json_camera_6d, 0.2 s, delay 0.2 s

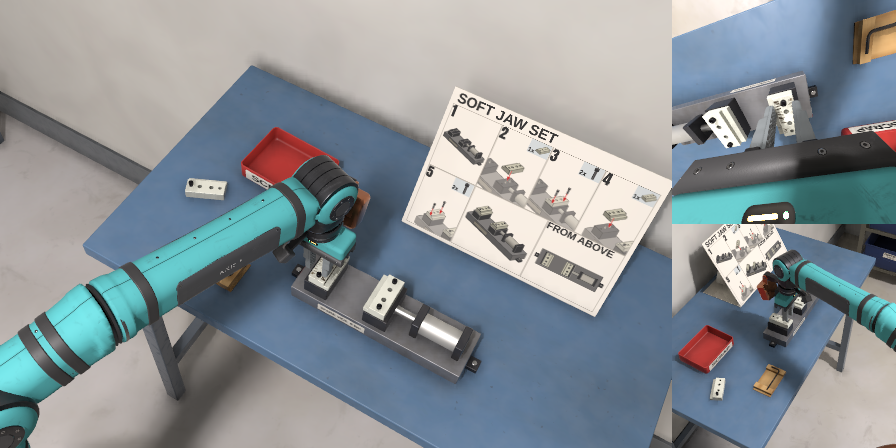R -30 73 1293, -5 56 83, -85 -46 26, 24. Camera 1240, 5 -56 -83
{"arm": {"position": [-0.030, 0.073, 1.293], "rotation": [-0.528, 0.690, -0.496, -0.848, -0.464, 0.258], "gripper": 0.024}}

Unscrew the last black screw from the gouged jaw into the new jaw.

{"arm": {"position": [-0.032, 0.085, 1.312], "rotation": [-0.533, 0.682, -0.500, -0.844, -0.468, 0.261], "gripper": 0.023}}
